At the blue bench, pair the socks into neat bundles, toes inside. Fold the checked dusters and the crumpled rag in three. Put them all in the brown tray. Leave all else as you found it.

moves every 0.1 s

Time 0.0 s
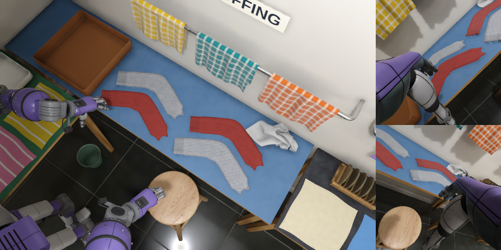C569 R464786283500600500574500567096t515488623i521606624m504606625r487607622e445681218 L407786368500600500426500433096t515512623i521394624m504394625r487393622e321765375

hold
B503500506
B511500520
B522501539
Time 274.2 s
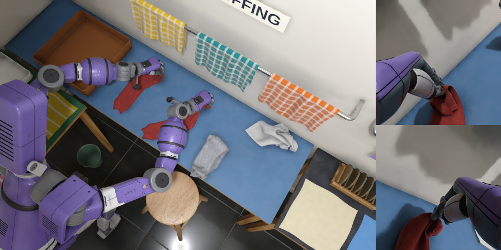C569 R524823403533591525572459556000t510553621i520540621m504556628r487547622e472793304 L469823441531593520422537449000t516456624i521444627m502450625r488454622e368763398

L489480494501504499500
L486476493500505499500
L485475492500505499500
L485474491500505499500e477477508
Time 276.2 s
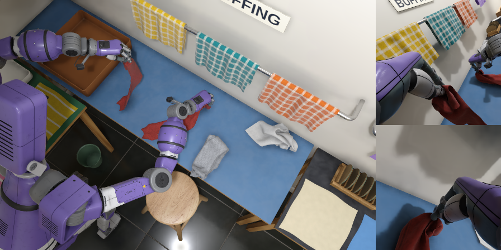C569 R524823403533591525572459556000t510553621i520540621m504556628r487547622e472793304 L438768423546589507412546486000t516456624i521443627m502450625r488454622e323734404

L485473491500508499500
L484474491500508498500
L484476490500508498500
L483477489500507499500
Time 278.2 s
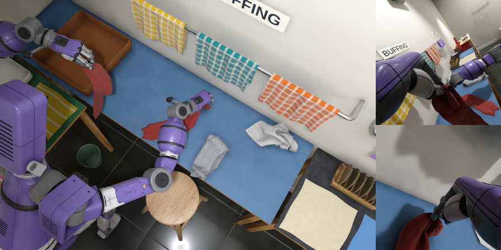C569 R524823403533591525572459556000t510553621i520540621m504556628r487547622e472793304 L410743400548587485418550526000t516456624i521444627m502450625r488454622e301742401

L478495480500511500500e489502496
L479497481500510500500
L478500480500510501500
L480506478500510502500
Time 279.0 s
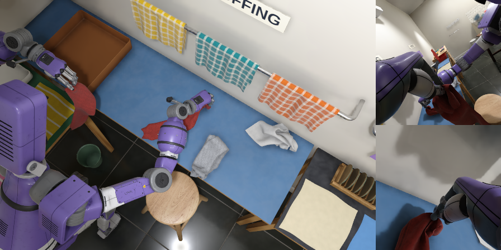C569 R524823403533591525572459556000t510553621i520540621m504556628r487547622e472793304 L393750382540588475426547548000t516455624i521443627m502450625r488454622e291747398

L497524494501504502500
L500525498501502503500
L501527500502501504500
L501529500502500503500
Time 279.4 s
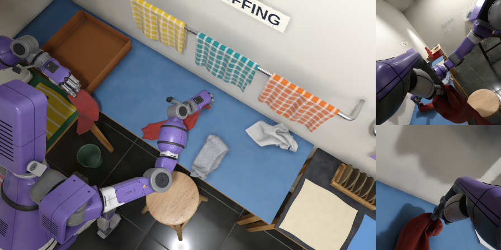C569 R524823403533591525572459556000t510553621i520540621m504556628r487547622e472793304 L393761381535590476426543552000t517455624i521443627m502450625r488454622e290750398

L501530500502500503500
L500531500502500503500
L500528500502500503500e498503499
L500524500502500502500
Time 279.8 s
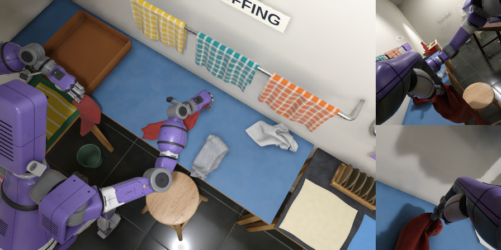C569 R524823403533591525572459556000t510553621i520540621m504556628r487547622e472793304 L393773381532592478424539552000t517455624i521443627m502450625r488454622e290753398

L500518500
L500511500501500501500
hold
hold
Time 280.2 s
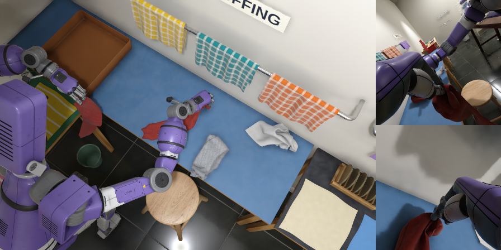C569 R524823403533591524572459556000t510553621i520540621m504556628r487547622e472793304 L393777381531593479424537553000t517455624i521443627m502450625r488454622e289753398

hold
L500500500
hold
hold
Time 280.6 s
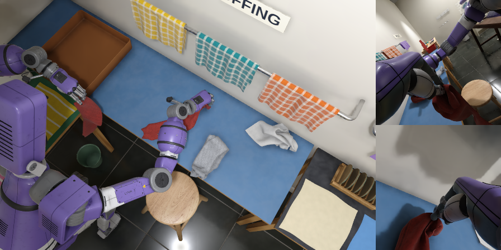C569 R524823403533591525572459556000t510553621i520540621m504556628r487547622e472793304 L393777381531593479424537553000t517455624i521443627m502450625r488454622e289753398

hold
hold
hold
hold
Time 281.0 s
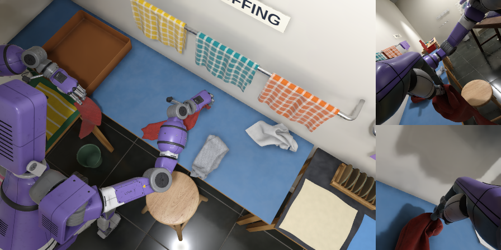C569 R524823403533591525572459556000t510553621i520540621m504556628r487547622e472793304 L393777381531593479424537553000t517455624i521443627m502450625r488454622e289753398

hold
hold
hold
hold
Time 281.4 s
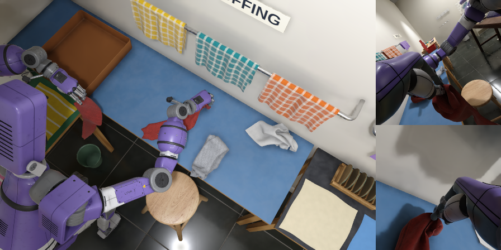C569 R524823403533591525572459556000t510553621i520540621m504556628r487547622e472793304 L393777381531593479424537553000t517455624i521443627m502450625r488454622e289753398

hold
hold
hold
hold
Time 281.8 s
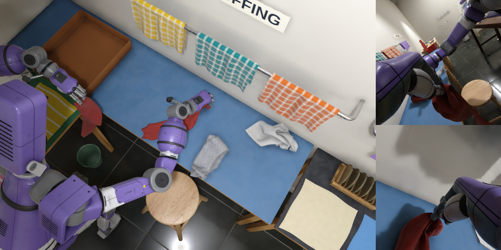C569 R524823403533591525572459556000t510553621i520540621m504556628r487547622e472793304 L393777381531593479424537553000t517455624i521443627m502450625r488454622e289753398

hold
hold
hold
hold
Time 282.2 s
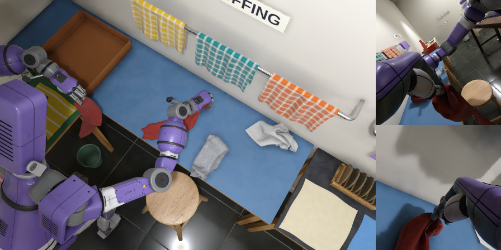C569 R524823403533591525572459556000t510553621i520540621m504556628r487547622e472793304 L393777381531593479424537553000t517455624i521443627m502450625r488454622e289753398

hold
hold
hold
hold
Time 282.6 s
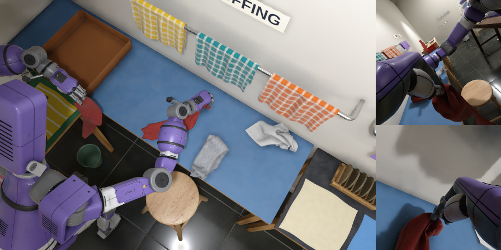C569 R524823403533591525572459556000t510553621i520540621m504556628r487547622e472793304 L393777381531593479424537553000t517455624i521443627m502450625r488454622e289753398

hold
hold
hold
hold
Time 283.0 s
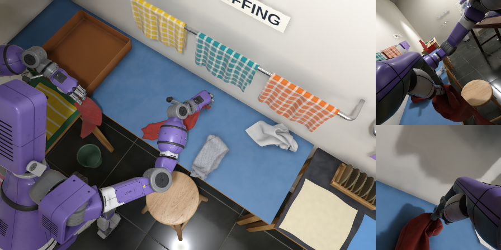C569 R524823403533591525572459556000t510553621i520540621m504556628r487547622e472793304 L393777381531593479424537553000t517455624i521443627m502450625r488454622e289753398

hold
hold
L500501500500502500500
L500502500500504501500
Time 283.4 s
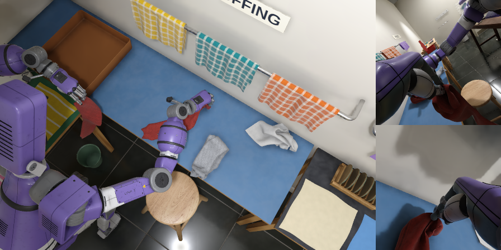C569 R524823403533591525572459556000t510553621i520540621m504556628r487547622e472793304 L393777381530593479425537554000t517455624i521443627m502450625r488454622e290753398

L501503500501506501500
L502503500502508501500
L501504501502509502500
L501505501501510502500
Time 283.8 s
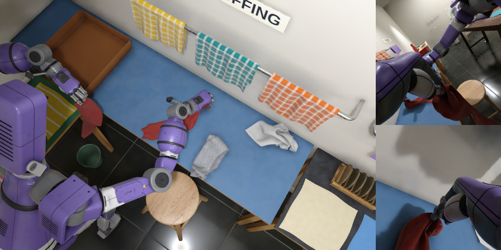C569 R524823403533591524572459556000t510553621i520540621m504556628r487547622e472793304 L393779381526594477431534563000t517455624i521443627m502450625r488454622e293754400

L501505501501510502500
L501505501502509501500
L501505501502509501500
L502505501502509502500
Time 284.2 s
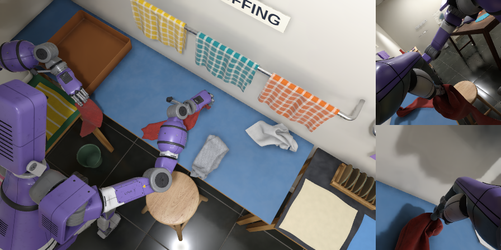C569 R524823403533591524572459556000t510553621i520540621m504556628r487547622e472793304 L393781381521595476439532573000t517455624i521443627m503450625r488454622e299754402

L502506502502509502500
L502506502502509502500e514497505
L502506502501509502500e515497505
L502505502502510501500
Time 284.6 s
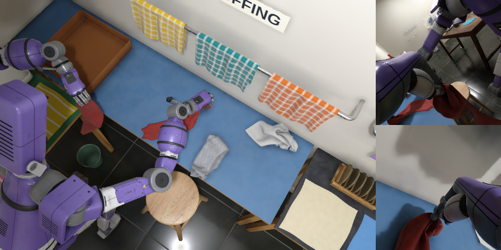C569 R524823403533591524572459556000t510553621i520540621m504556628r487547622e472793304 L394783382515596476449529581000t517455624i521443627m503450625r488454622e305754405

L502506501502510501500
L503506502502509502500
L503507504501506502500
L504507505501503501500
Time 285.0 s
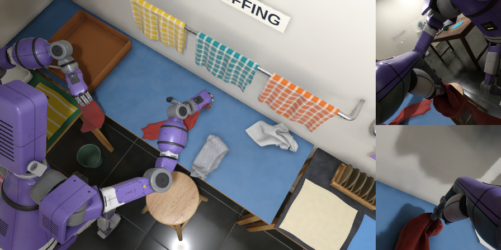C569 R524823403533591524572459556000t510553621i520540621m504556628r487547622e472793304 L395786384511597476457526587000t517455624i521443627m503450625r488454622e311754406

L505507508502501501500
L508508510
R500500500 L510508513
L510509515501500500500
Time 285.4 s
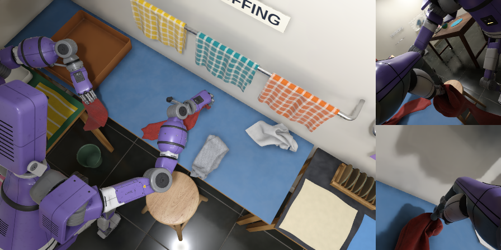C569 R524823403533591524572459556000t510553621i520540621m504556628r487547622e472793304 L398789388510597478458524587000t517455624i521443627m503451625r488454622e315755407

L511509517502500500500e514498502
L512508518502500501500
L512507517502500501500
R500501500500500501500 L512509516
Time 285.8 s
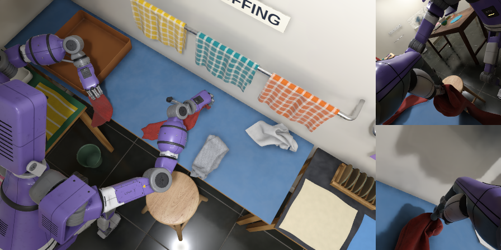C569 R524823403533591524572459556000t510553621i520540621m504556628r487547622e472793304 L403793395509598480458522588000t517455624i521443627m503451625r488454622e321755408

L508505511
hold
hold
hold
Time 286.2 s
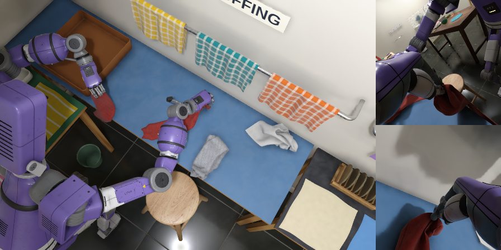C569 R524823403532591525573460556000t510553621i520540621m504556628r487547622e472792304 L404794397509598480458522588000t517455624i521443627m503451625r488454622e324756408

L504503506501499500500
L508506511501497501500
L511508514501496501500
L510507515501496500500
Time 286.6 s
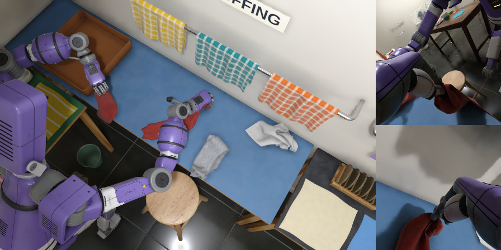C569 R524823403532591525573460556000t510553621i520540621m504556628r487547622e472792304 L407796401509598482455521587000t517455624i521443627m503451625r488454622e326757408

L510507515501495500500
L510506515501495500500
L511507515501495500500e511499500
L510507514501495500500
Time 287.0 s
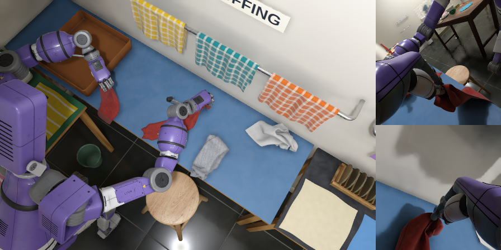C569 R524823403532591525573460556000t510553621i520540621m504556628r487547622e472792304 L412799408510598483448520583000t517455624i521443627m503451625r488454622e331758408

L510506514501495501500
L511507514501495501500
L512507514501495500500
L511507513501496500500
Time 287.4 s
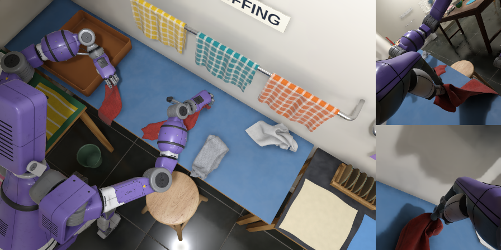C569 R524823403532591525573460556000t510553621i520540621m504556628r487547622e472792304 L416802414511598485442519580000t517455624i521443627m503451625r488454622e336759408

L512507512501495500500
L512507511502495499500
L512507511503495498500
L513507512503494498500
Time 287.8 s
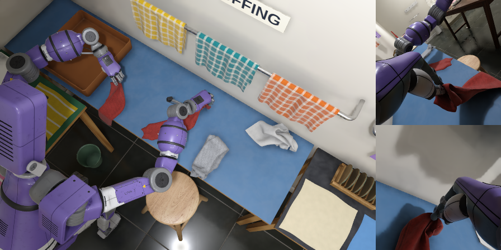C569 R524823403532591525573460556000t510553621i520540621m504556628r487547622e472792304 L421804418512598488438518576000t517455624i521443627m503451625r488454622e340760407

L513507511502494498500
L513507511502495497500e507501498
L513507511503495497500
L513507511503494497500
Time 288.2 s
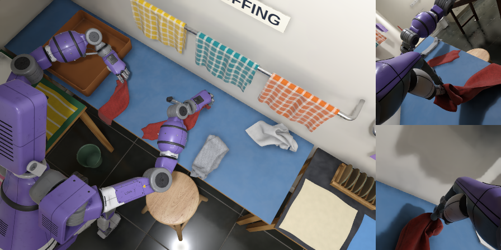C569 R524823403532591525573460556000t510553621i520540621m504556628r487547622e472793304 L427808423517598492432517571000t517455624i521443627m503451625r488454622e344761407

R500500500 L513507510503494498500
L513507510503495498500
L513507509502495497500
L512507508502495497500
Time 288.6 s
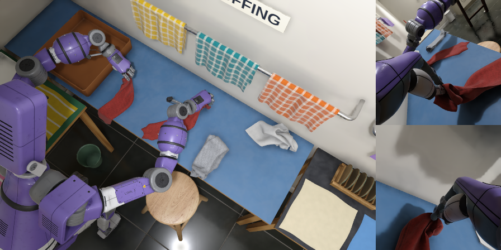C569 R524823403532591525573460556000t510553621i520540621m504556628r487547622e472793304 L433811427521598497427518566000t517455624i521443627m503451625r488454622e348763406

L509505506502496498500
L508503504502497499500
L504502503
hold
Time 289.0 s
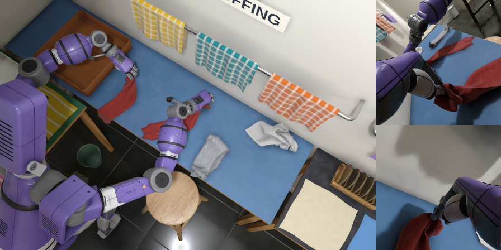C569 R524823403532591525573460556000t510553621i520540621m504556628r487547622e472793304 L435812429522598499425517564000t517455624i521443627m503451625r488454622e350764405

hold
hold
hold
hold
hold
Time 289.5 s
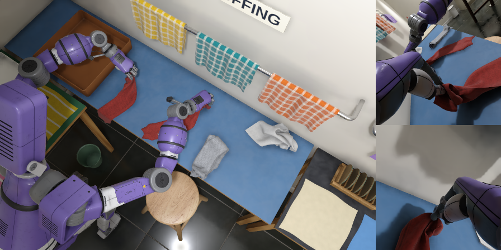C569 R524823403532591525573460556000t510553621i520540621m504556628r487547622e472793304 L435812429522598499425517564000t517455624i521443627m503451625r488454622e350764405

hold
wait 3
L503502502501499500500
L506503504503498499500
L509506506504497499500
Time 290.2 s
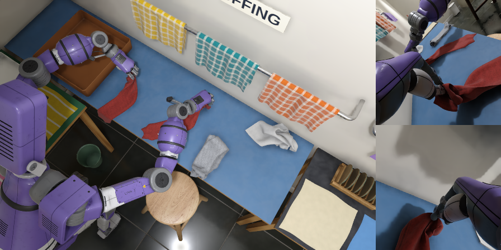C569 R524823403532591525573460556000t510553621i520540621m504556628r487547622e472793304 L437813430523597502424516563000t517455624i521443627m503451625r488454622e350765405

L511507508505496499500
L512508509506496498500
L511508509506496498500
L511508509506496498500
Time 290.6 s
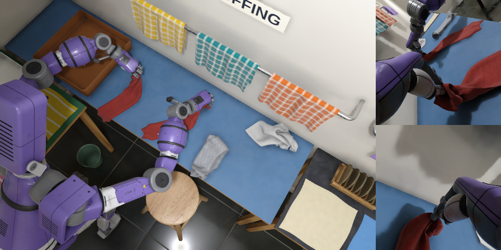C569 R524823403532591525573460556000t510553621i520540621m504556628r487547622e472793304 L442816434525596511421513560000t517455624i521443627m503451625r488454622e353766404

L511508509506496499500
L511509510506495499500e508500497
L512509509506495499500e507500496
L511508509507495499500e507501498
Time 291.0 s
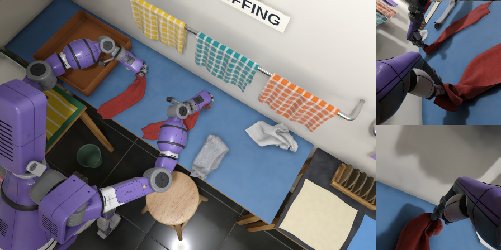C569 R524823403532591525573460556000t510553621i520540621m504556628r487547622e472792304 L446819438525595521417510556000t517455624i521443627m503451625r488454622e357767403

L511509509507495499500e508502498
L511509510507494500500
L510509510506494500500
L509509510506494500500
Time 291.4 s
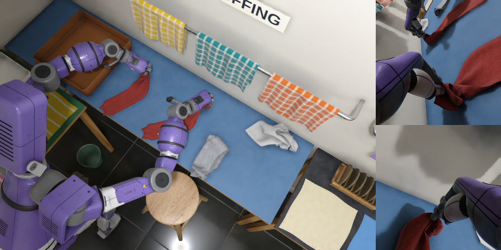C569 R524823403532591525573460556000t510553621i520540621m504556628r487547622e472793304 L451823443523592531413505549000t517455624i521443627m503451625r488454622e360767401

L509510510507495500500
L509510510507495500500
L508509509506495500500
L506507507504496500500
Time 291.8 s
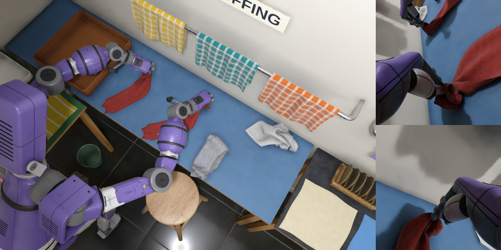C569 R524823403532591525573460556000t510553621i520540621m504556628r487547622e472793304 L454827447520589540410501543000t517455624i521443627m503451625r488454622e365769399

L504505505503497500500
L502503503
hold
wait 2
L500500501t503468483i498525489m502507496r500498500
